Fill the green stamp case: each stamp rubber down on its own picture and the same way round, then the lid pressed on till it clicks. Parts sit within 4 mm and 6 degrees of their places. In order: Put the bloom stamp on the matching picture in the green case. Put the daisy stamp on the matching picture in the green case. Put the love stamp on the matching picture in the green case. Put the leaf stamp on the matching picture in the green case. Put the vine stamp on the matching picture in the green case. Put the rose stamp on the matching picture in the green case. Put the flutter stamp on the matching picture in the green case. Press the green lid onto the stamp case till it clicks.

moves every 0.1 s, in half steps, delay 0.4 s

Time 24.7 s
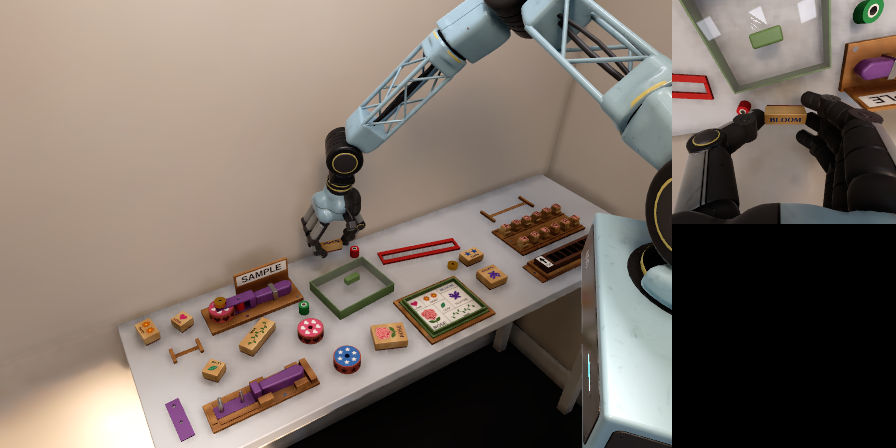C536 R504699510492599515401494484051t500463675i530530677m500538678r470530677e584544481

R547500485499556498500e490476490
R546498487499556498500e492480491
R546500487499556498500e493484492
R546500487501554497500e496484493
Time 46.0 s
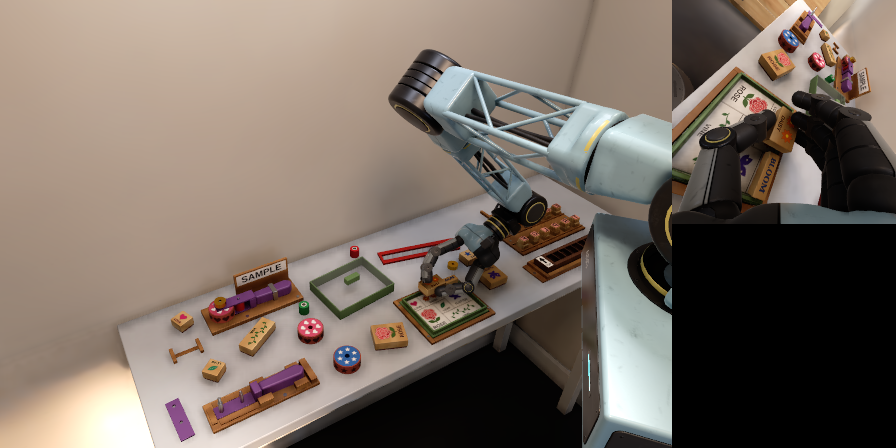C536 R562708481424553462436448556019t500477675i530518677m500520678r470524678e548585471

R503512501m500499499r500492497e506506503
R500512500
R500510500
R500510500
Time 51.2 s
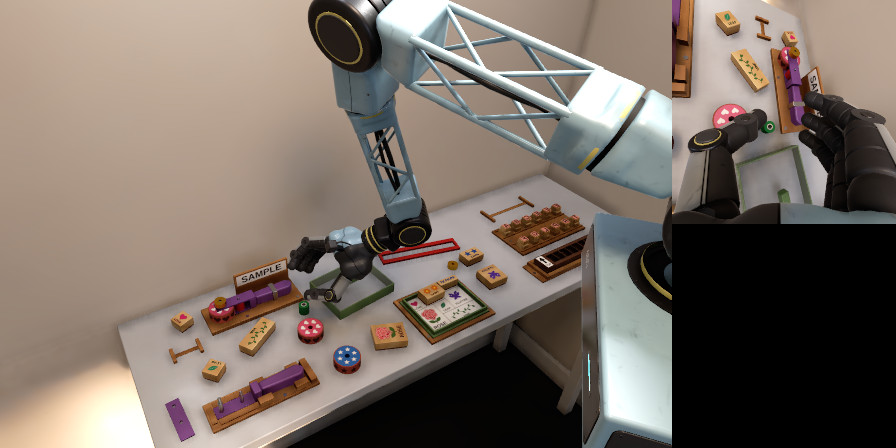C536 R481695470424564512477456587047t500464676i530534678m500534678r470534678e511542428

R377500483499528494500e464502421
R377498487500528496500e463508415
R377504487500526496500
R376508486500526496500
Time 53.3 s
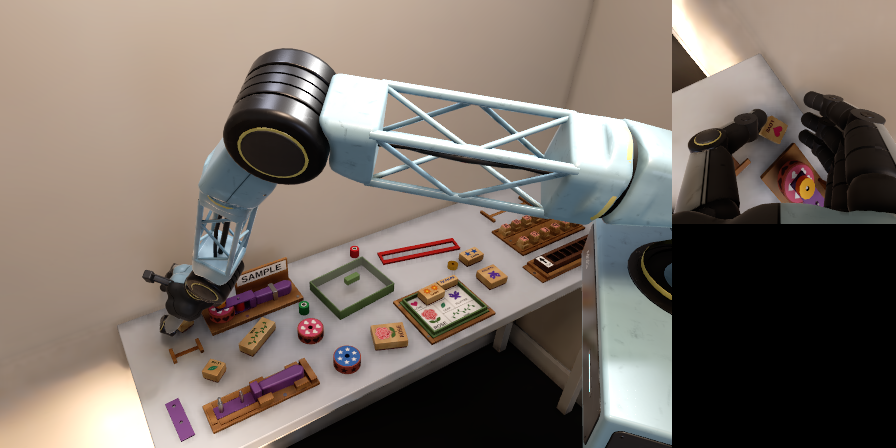C536 R411709461447572545522461589046t500465676i530533678m500534678r470534678e490562385

R499510498
hold
Rt500497501
Rt500499501i500498500m500499500r500499500
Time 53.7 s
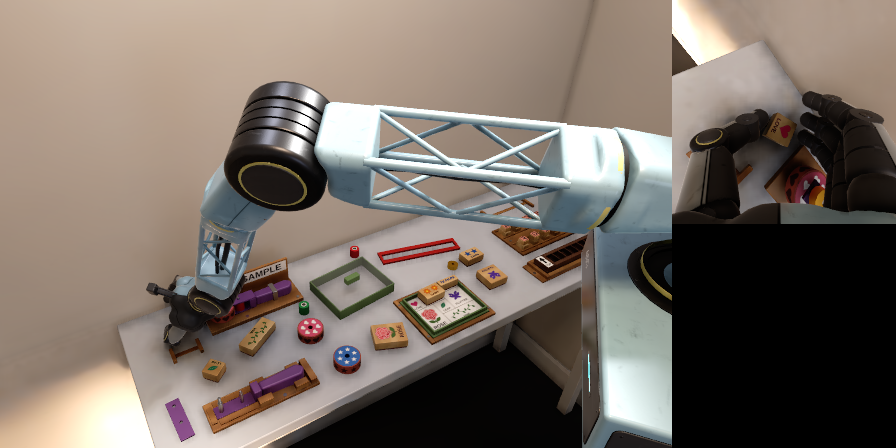C536 R411716461447572545523461589041t500468675i530532678m500533678r470532678e489569384

Rt500503501i500495500m500495500r500495500
Rt500507501i500492500m500492500r500492500
Rt500510501i500490500m500490500r500489500
Rt500510500i500490500m500489500r500489500
Rt500502500i500499500m500499500r500499500
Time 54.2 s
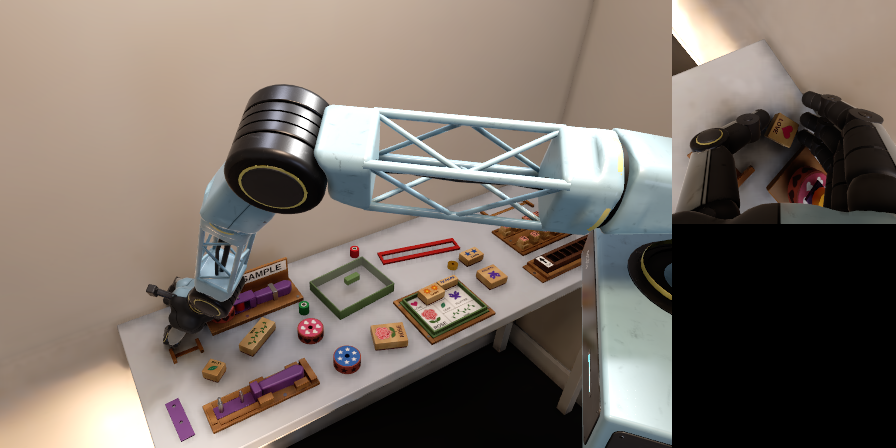C536 R411716461447572545523461589039t500469675i530530678m500531678r470531678e489569385

Rt500503498i500500499m500500499r500499499
Rt500506497i500500499m500499499r500498498
Rt500503498i500500499m500499499r500498499
Rt500504499i500498500m500497500r500496499
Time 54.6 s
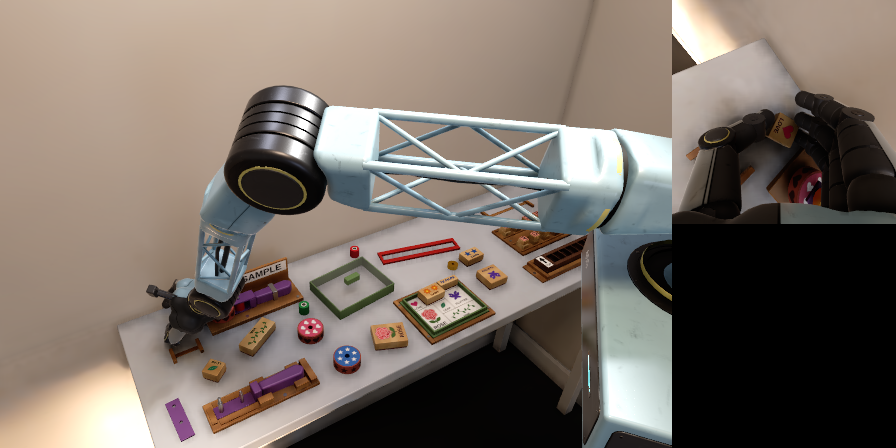C536 R411716462447572545523461589024t500476677i530520678m500523678r470523679e489570384

Rm500496499r500495499
Ri500499500
hold
hold
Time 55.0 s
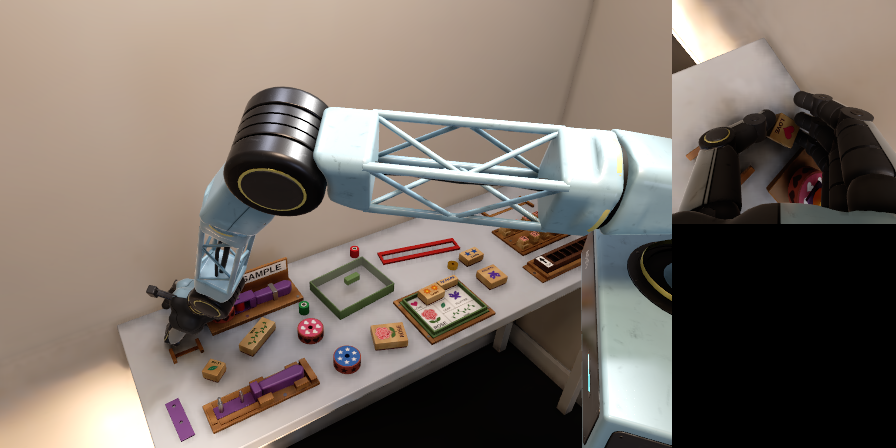C536 R411716462448572545523461589025t500477675i530521677m500525678r470525678e489570384

R500476500500498500500
R503448501500496500500
R515416503500490500500
R537406504500484500500m500499500
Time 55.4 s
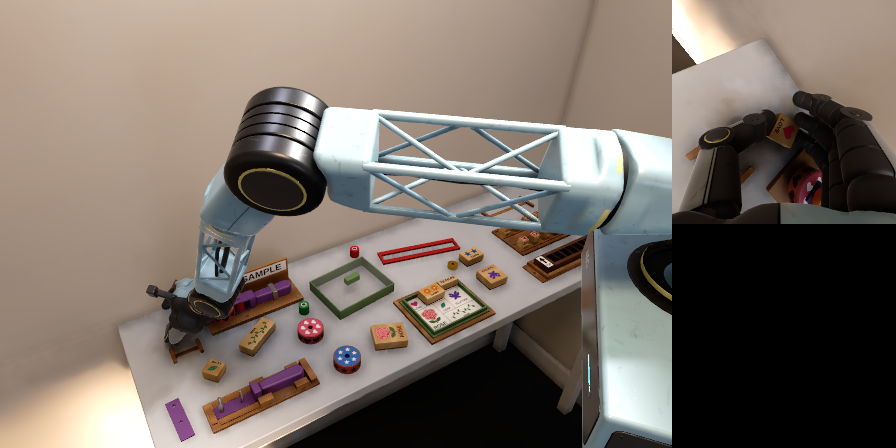C536 R411716462447572545523461589024t500476675i530519677m500524678r470524678e489570384

R563412510500480500500t500505499e538384566
R588434509497478499500t500506498i500499500m500498500r500495499e546396575
R606462508497476499500
R614480510497474499500t500506498m500497499r500494498
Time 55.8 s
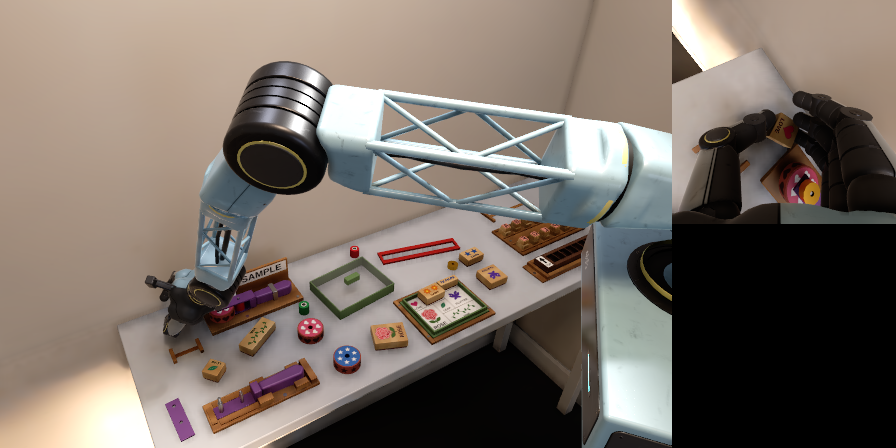C536 R413705462445572543519460590023t500477675i530519677m500523677r470524678e492554389

R619494510497472499500t500506498i500499500m500496499r500493498
R619498510497472499500i500499500e548472588
R619500510498472501500e544484581
R619502510498470501500e546488580
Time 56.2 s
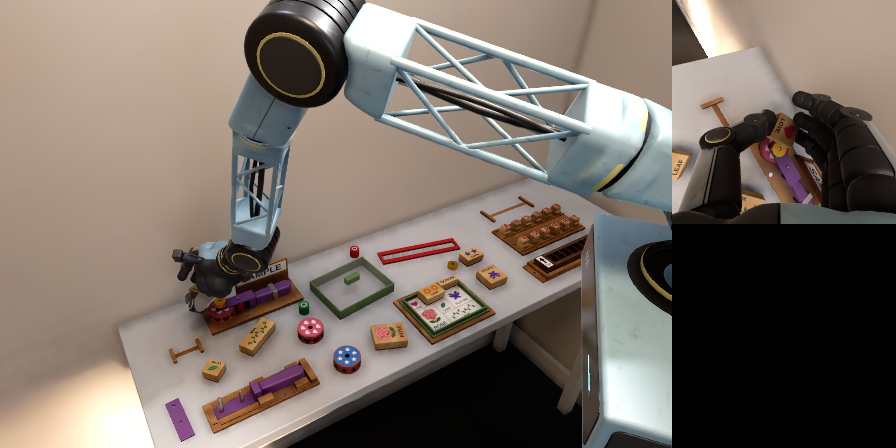C536 R431693463440572535505460592022t500477675i530519677m500523678r470524678e501537404

R618502513498470501500e549492580
R621502514497470499500e549496578
R620500512497470499500
R618500513499468498500
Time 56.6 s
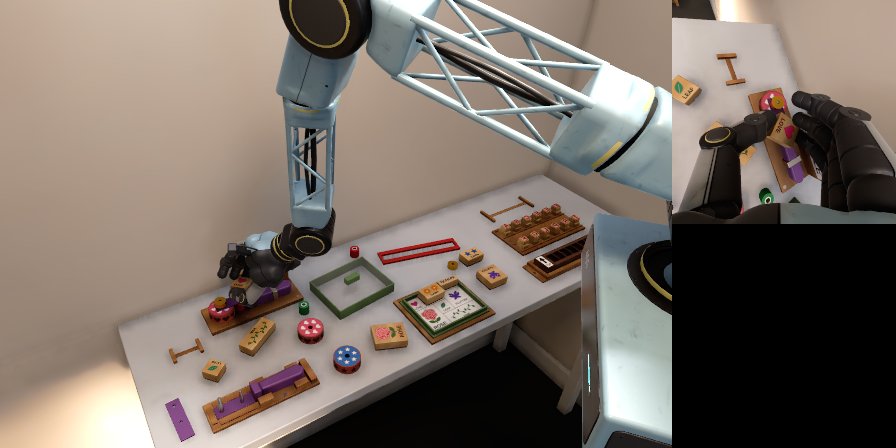C536 R454692465434572523488460591021t500477675i530518677m500522677r470524678e509533419

R618502513500468500500
R620502512498470501500e546512564
R620502512498470501500e544516560
R620500512497470499500e544518556
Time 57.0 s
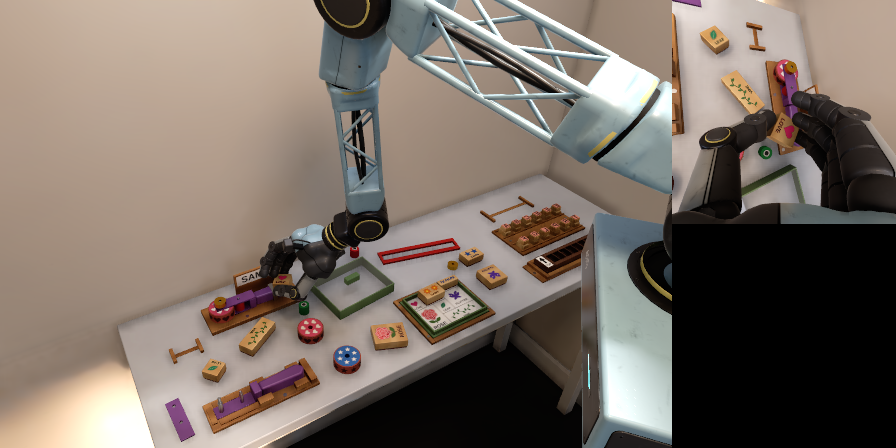C536 R477692467431572509470460587021t500477675i530518677m500521677r470524678e519532434

R618500513497470499500
R618502513497472499500
R618504513498472501500
R619506510498472501500
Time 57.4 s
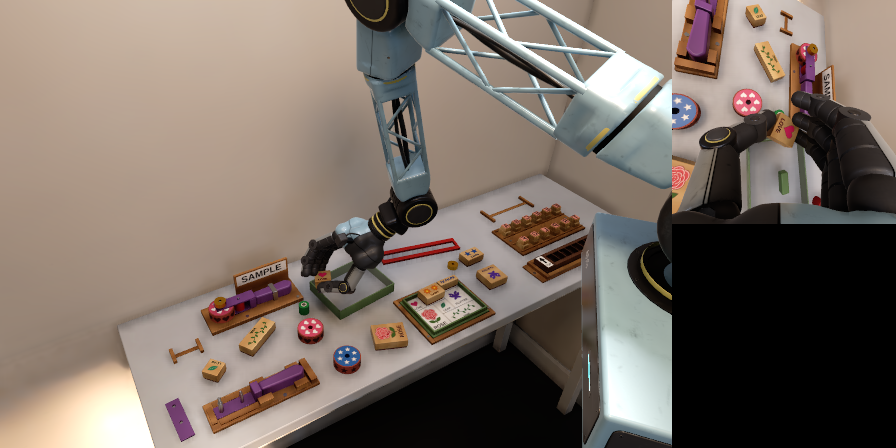C536 R503692470431572494451459577021t500477675i530518677m500521677r470524678e528534445

R617512511500474500500
R613522511499476498500
R600536509499478498500e531558542
R583550508497480499500
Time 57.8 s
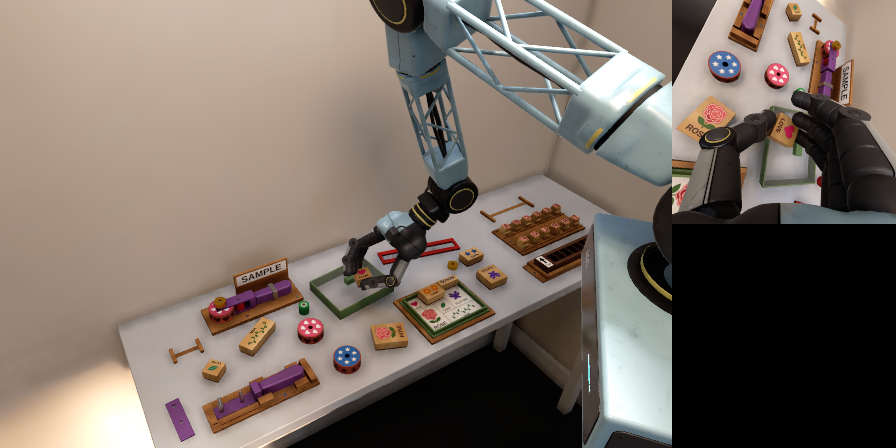C536 R523693472432571482439459568021t500477675i530518677m500521677r470524678e537538456

R553552504500486500500
R527546503500490500500m500499500r500492498
R507526500
Rt500504499i500501500m500500501r500493498
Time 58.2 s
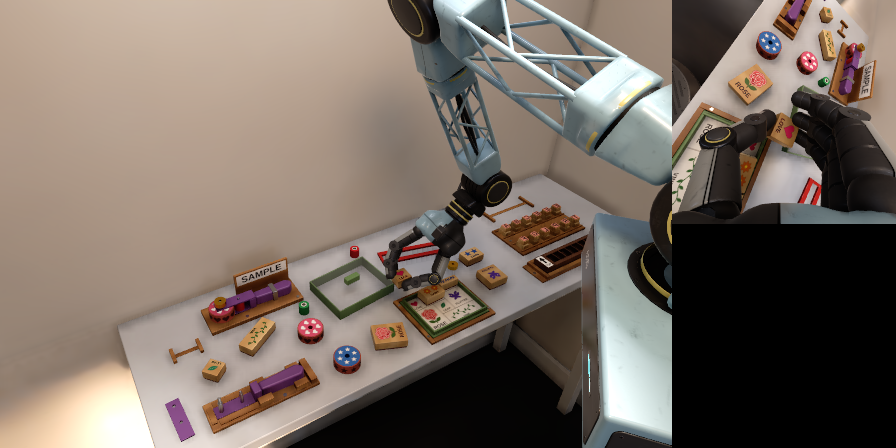C536 R545698474436572471429460557021t500477675i530518677m500521677r470524678e544549465

R498500501
hold
hold
R500500500
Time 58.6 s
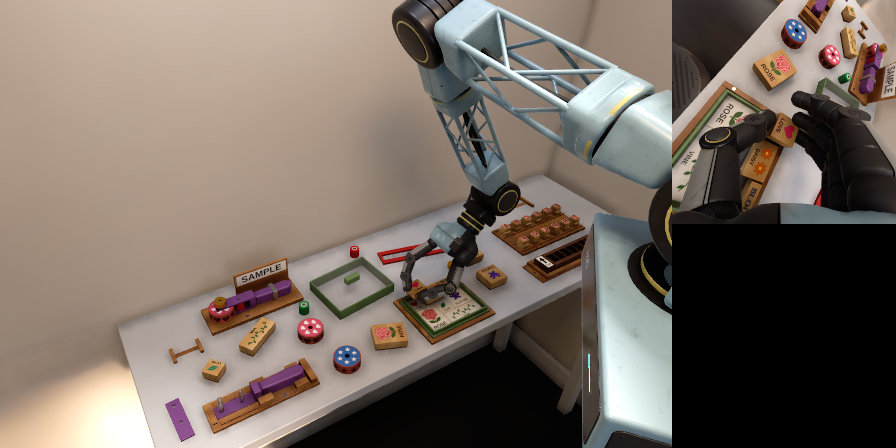C536 R550706474438571467425460553021t500477675i530518677m500522678r470524678e546556468

R502502499500500504500
R503504498501500506500
R504504500501500506500
R502502499499500505500
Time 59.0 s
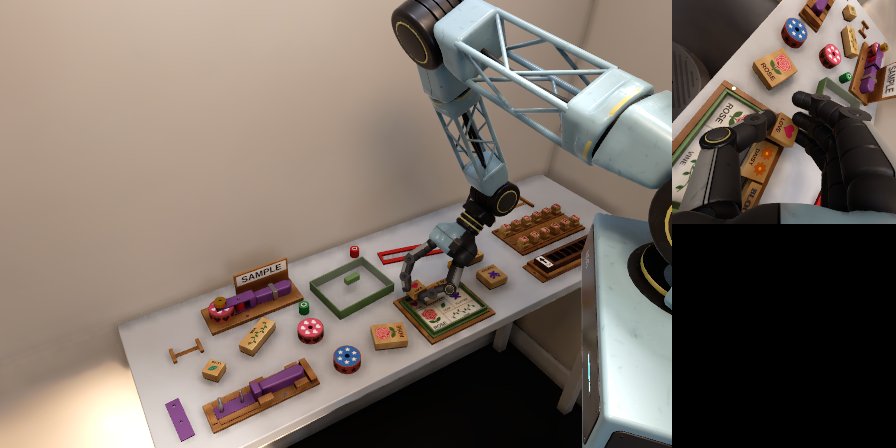C536 R550706474438572467425460553021t500477675i530519677m500521678r470524678e546556467

R502504499500500507500
R504506500
R503508501
R499508498
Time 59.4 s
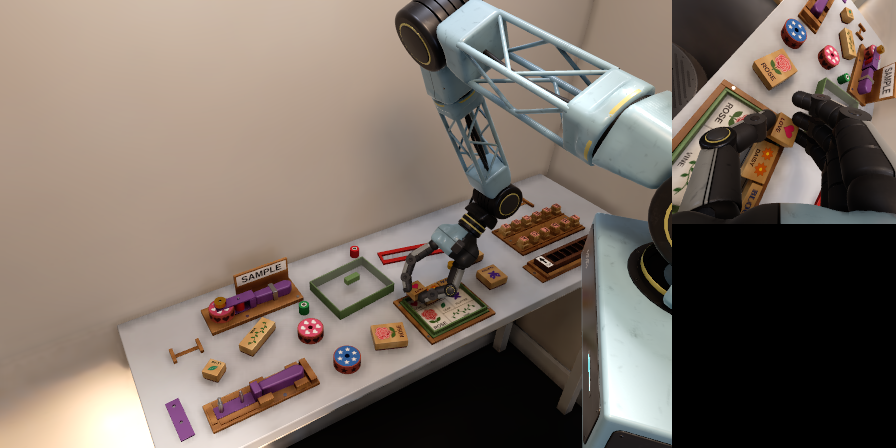C536 R551706474436570468427457553021t500477676i530519677m500521678r470524678e548557469

R499510498
R502510499
R503510501
R503510501
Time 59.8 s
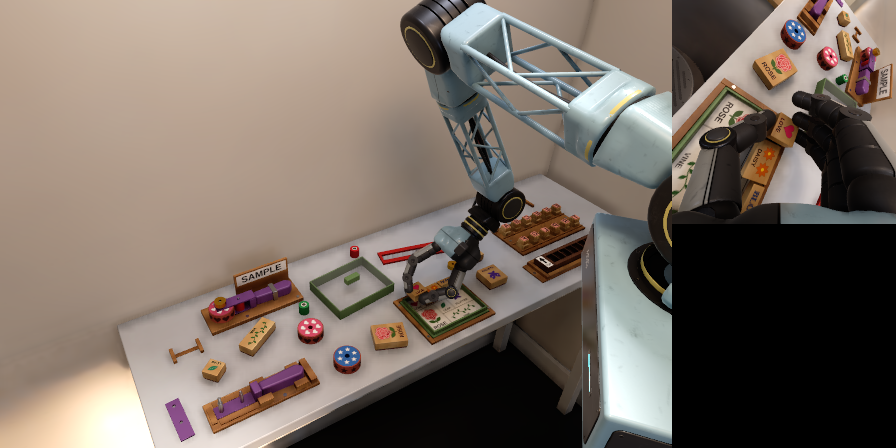C536 R551708474434568468428455553021t500477676i530519677m500521678r470524678e550559471

R503510501
R501512502
R501512502
R500510500
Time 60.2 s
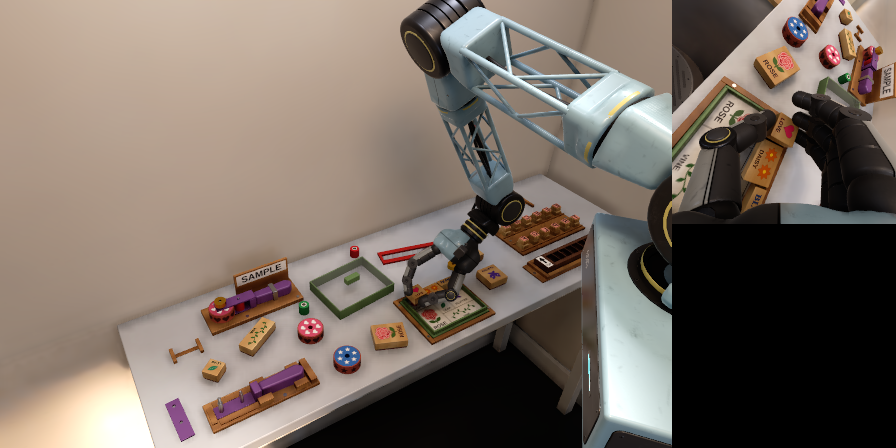C536 R551710474434568468428455553021t500477676i530519677m500521678r470524678e550561471

R500508500
R500508500
R500508500
R500506500
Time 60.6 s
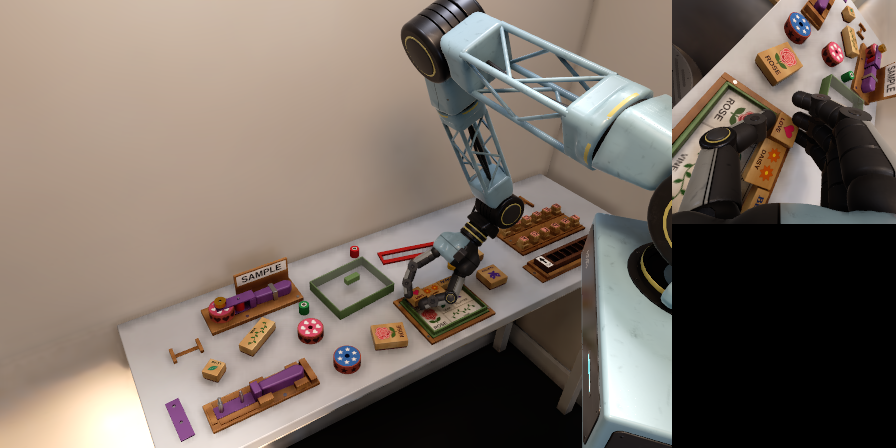C536 R551712475434568467428455553021t500477676i530519677m500521678r470524678e551564472

R500506500
R500508500
R500508500m500499499
R500500500i500499500
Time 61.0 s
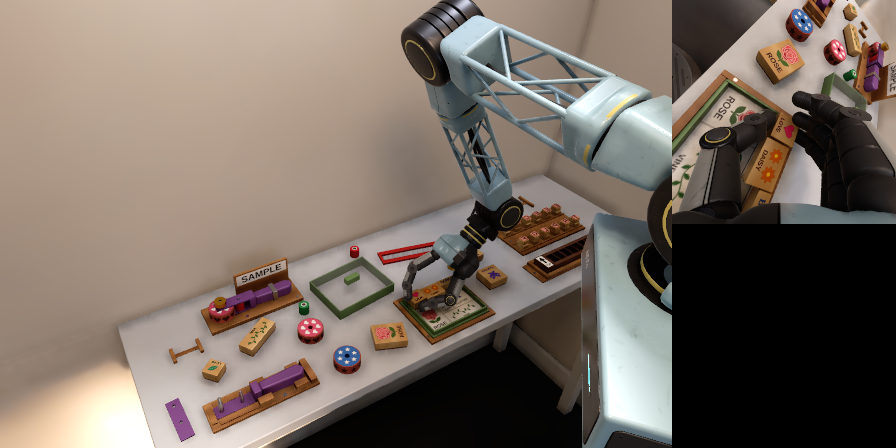C536 R551714475434568468428455553021t500477676i530519677m500521678r470524678e551565472

Rt500505499m500498499r500492498
hold
hold
hold
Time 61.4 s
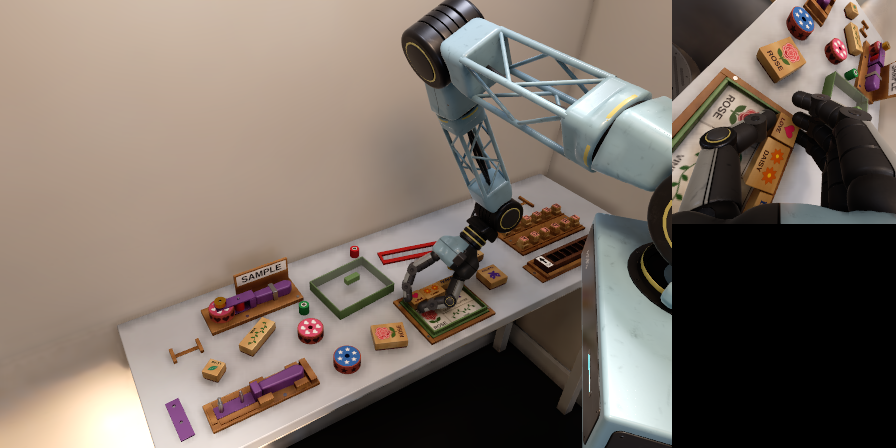C536 R551714475434568468428455553021t500477675i530519677m500522678r470524678e551565472

hold
Rt500504499m500499500r500493498
R500500500t500502499r500497499
Rt500499500m500501500r500501500
Ri500501500
Rt500499500i500502500r500501500
Rt500499500m500502500r500501500
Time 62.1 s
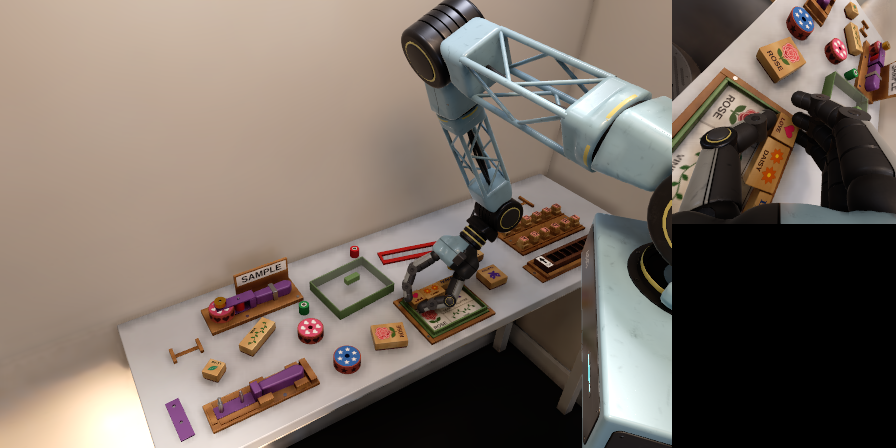C536 R551714475434568468428455553021t500477676i530518677m500521678r470524678e551565472

Rt500497500i500503500m500503500r500502500
Rt500492500i500508500m500508500r500506500
Ri500508501
Rt500492500i500507501m500504501r500502500
Rt500493500m500501500r500499499
Rt500493500
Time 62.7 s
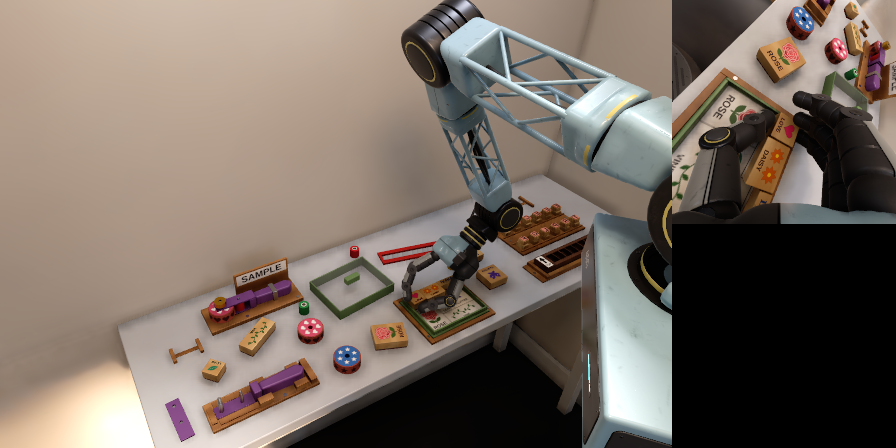C536 R551714475434568468428455553028t500474676i530522677m500525678r470528679e551565472

R502500499t500493501r500498500
R502482499i500501500r500499500
R499458498t500491502i500503500m500502500r500501500
R482432492500494500500i500506500m500505500r500505500
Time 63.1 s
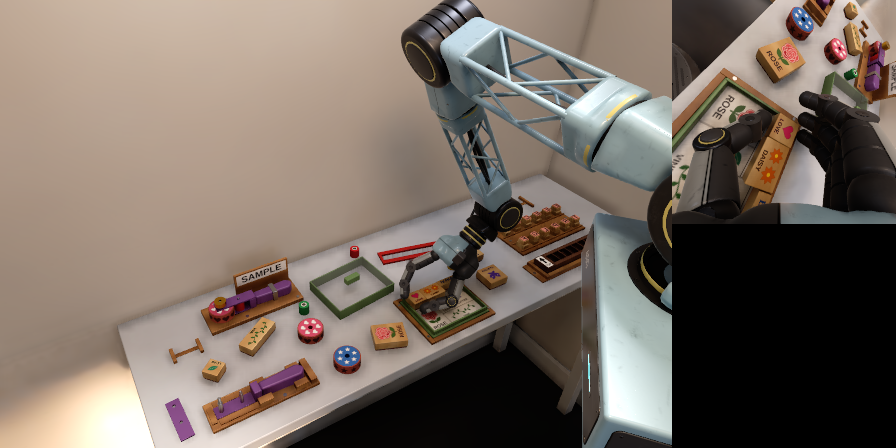C536 R551714475434568468428455553036t500470675i530528678m500529678r470530678e551565472

R458420483498488501500t500498500
R428432472498484501500t500501500
R412456463497482502500
R401478456497482502500
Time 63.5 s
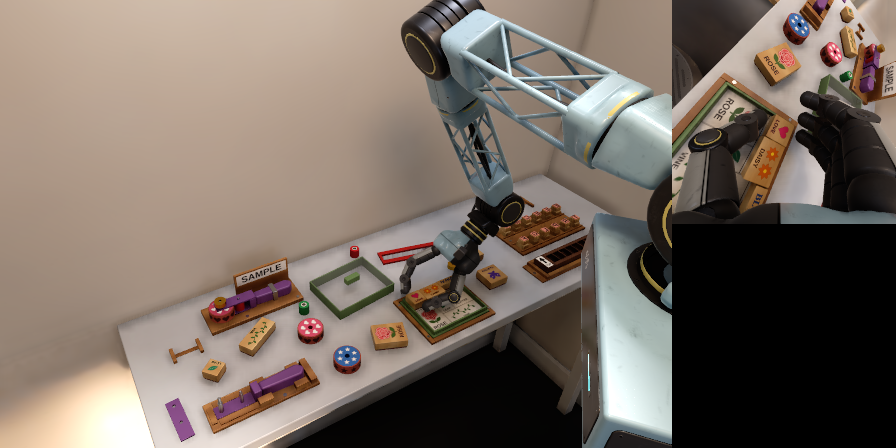C536 R551707474434568467427455552045t500463676i530531678m500531678r470531678e549558470

R396490456497480502500
R394498457498480501500
R395500459498478501500
R396500456498478501500
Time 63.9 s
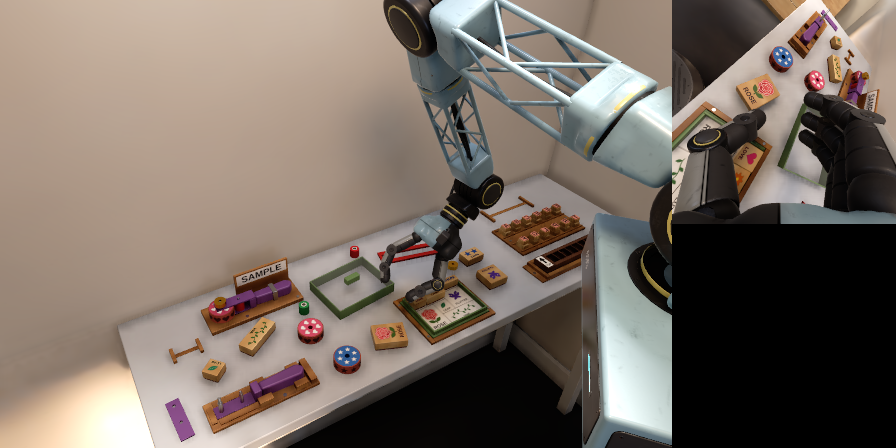C536 R532696466439567457422455543047t500463676i530534678m500534678r470534678e539548461

R396500456497478502500
R394500457496480500500
R394500457497478499500
R394500457498478501500
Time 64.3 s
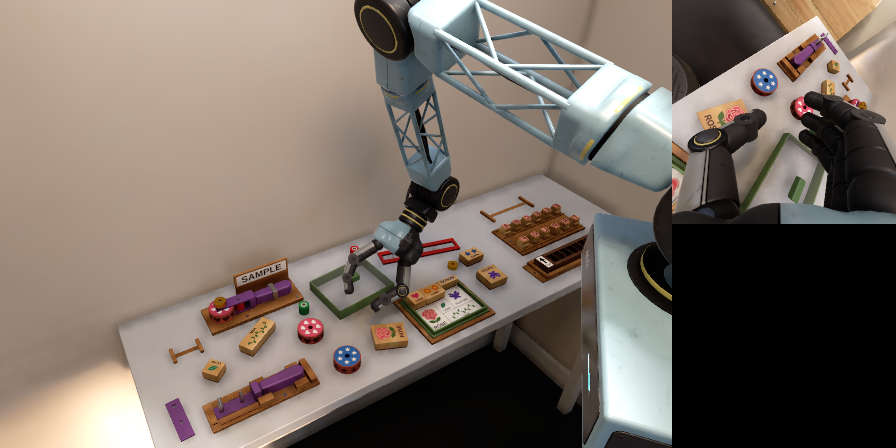C536 R511696457446566447416455531047t500464676i530534678m500534678r470534678e527547451

R396502456498478501500
R396502456498480501500
R396502456498480501500
R395500454498480501500
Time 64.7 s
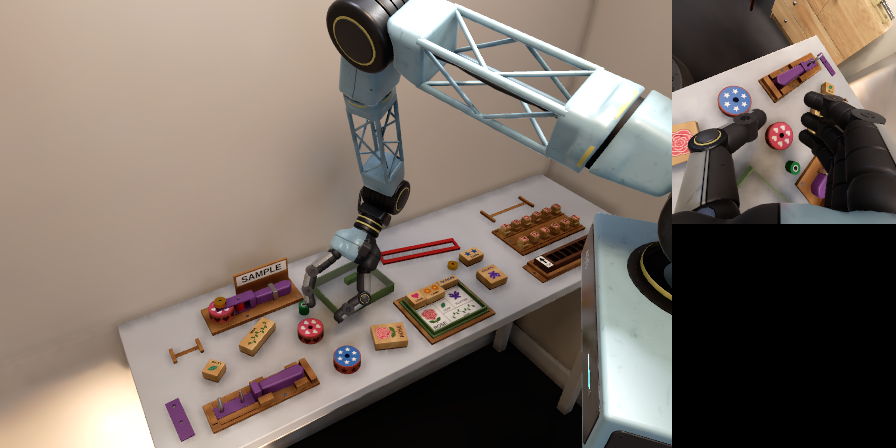C536 R490696447455564438412456519047t500464676i530534678m500534678r470534678e518548440

R394502457498480501500
R394506457497480499500
R396512456497482499500
R402518457498484501500
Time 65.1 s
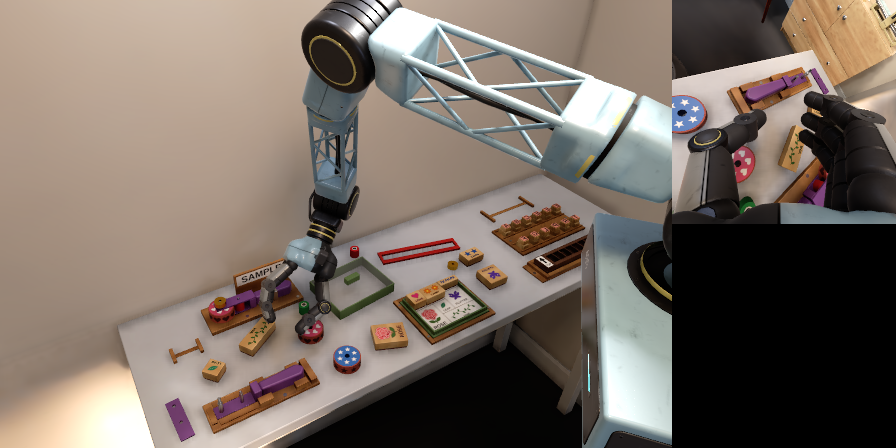C536 R469696438464563431410456506047t500464676i530534678m500534678r470534678e509553431

R414528462498488501500
R439536475498490501500
R464540486
R486528496501498502500
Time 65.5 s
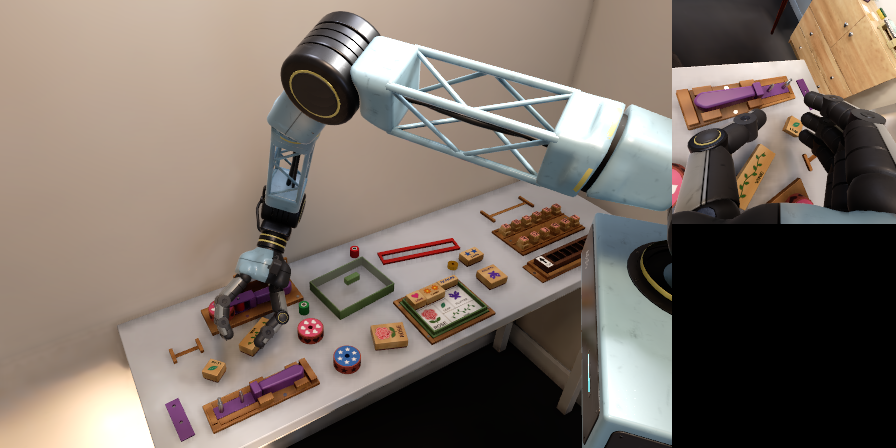C536 R448699429474562426410457495047t500464676i530534678m500534678r470534678e503562423

R497512499
hold
hold
hold
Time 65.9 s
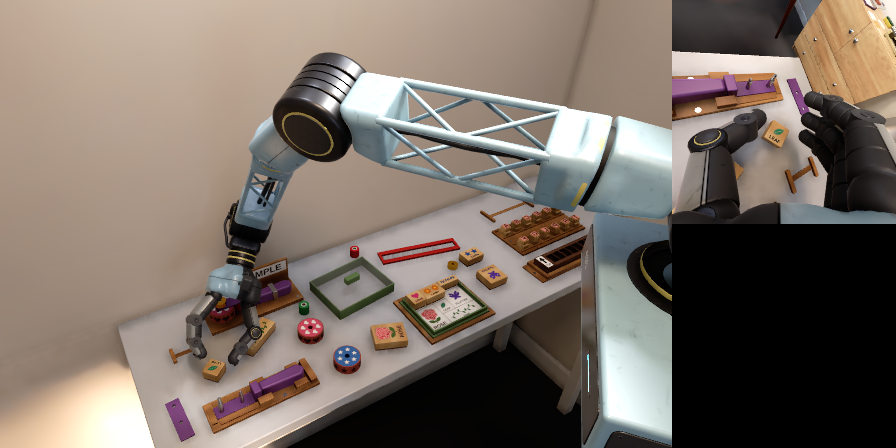C536 R442705426478562424410457491047t500464676i530534678m500534678r470534678e501573420

R495518499500506500500t500502500i500498500m500498500r500498500
R487538498501510502500t500504499m500499500
R492548498498512501500t500502500i500499500
R496542500499510503500t500502500i500499500
R502532499t500499500m500499500
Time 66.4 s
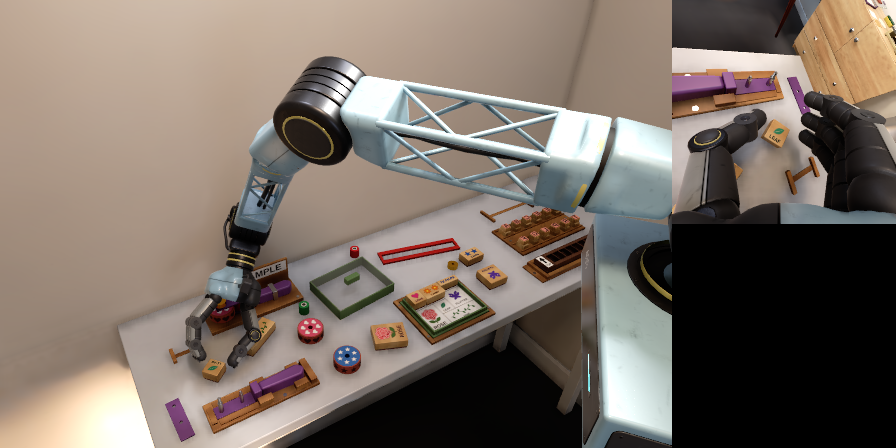C536 R442705426477562425410457492047t500464676i530534678m500534678r470534678e501574421

R499520498t500499500
R499512498502502499500
R500506500
Rt500502500i500497500m500497500r500496500
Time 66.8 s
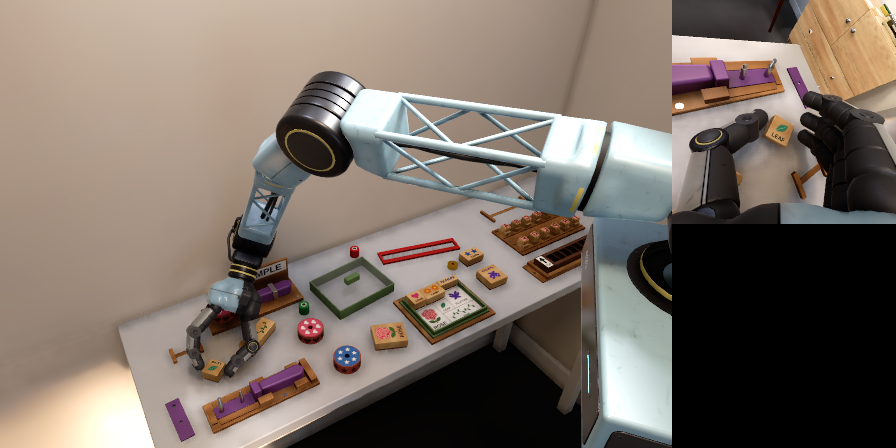C536 R440714426471561426410456498044t500466676i530533678m500533678r470532678e502581422

Rt500506500i500493500m500494500r500493500
Rt500509501i500490500m500491500r500490500
Rt500510501i500489500m500489500r500489500
Rt500500501i500499500m500500501r500499500
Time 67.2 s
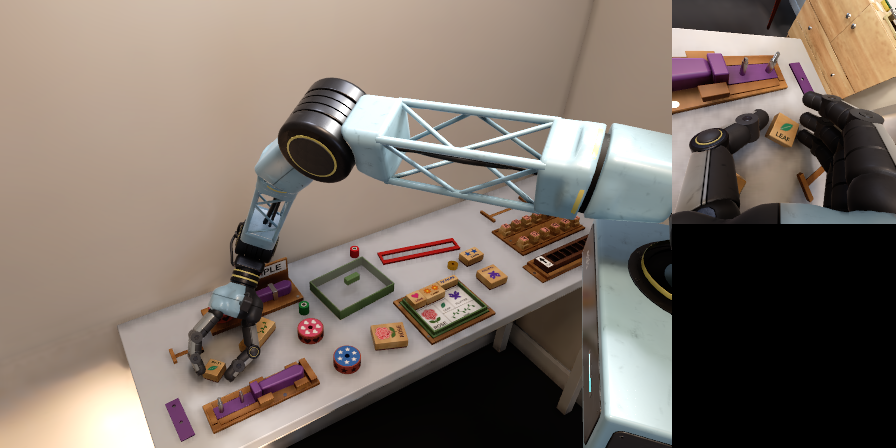C536 R440716426471561427410456499042t500467675i530532678m500532678r470532678e502581422

Rt500502499i500499499m500499500r500498499
Rt500505497i500499499m500499499r500497498
Rm500497499
Rt500506498i500497500m500496499r500495499
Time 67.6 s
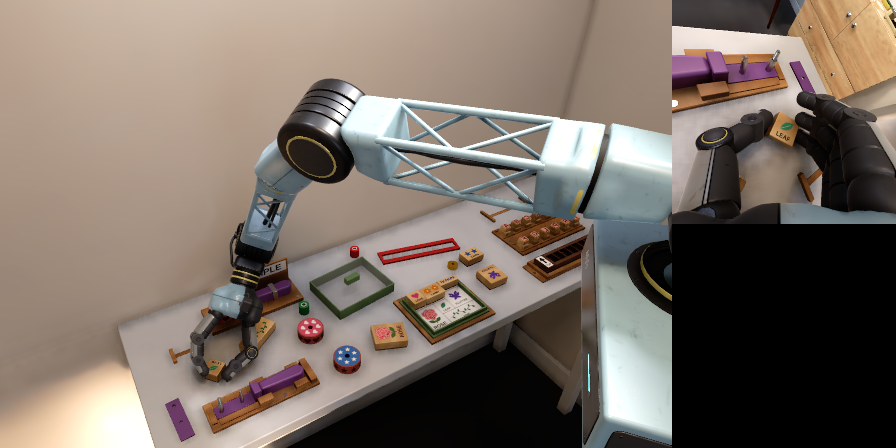C536 R440716426471562427410456499025t500474676i530522678m500523678r470523679e502581422

hold
Rm500498499
Rr500494498
hold
